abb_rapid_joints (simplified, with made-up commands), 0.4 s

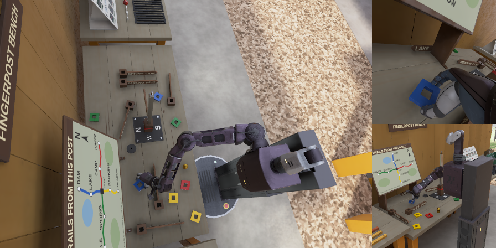R joints 71 13 -115 68 38 -69 146, 588 -76 44, 25 16 -95, 55 -84 1, 49, tips 14 9 105, 19 70 106, 5 70 105, -8 34 49, -18 33 45. Torso joints 662. Base. Camera 609 38 1303, -26 -32 -91, -96 19 20
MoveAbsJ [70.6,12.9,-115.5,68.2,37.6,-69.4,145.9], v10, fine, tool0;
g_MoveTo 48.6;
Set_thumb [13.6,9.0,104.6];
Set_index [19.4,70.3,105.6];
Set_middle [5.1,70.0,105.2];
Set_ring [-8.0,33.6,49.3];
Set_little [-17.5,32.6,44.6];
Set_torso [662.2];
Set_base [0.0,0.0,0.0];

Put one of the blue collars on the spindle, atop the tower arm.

MoveAbsJ [81.6,26.9,-118.3,90.1,33.8,-68.6,140.6], v300, fine, tool0;
g_MoveTo 33.7;
Set_thumb [15.0,32.3,100.6];
Set_index [19.4,59.3,104.6];
Set_middle [4.9,58.4,102.4];
Set_ring [-8.0,34.6,47.6];
Set_little [-17.5,33.7,43.9];
Set_base [-0.1,0.0,0.0];
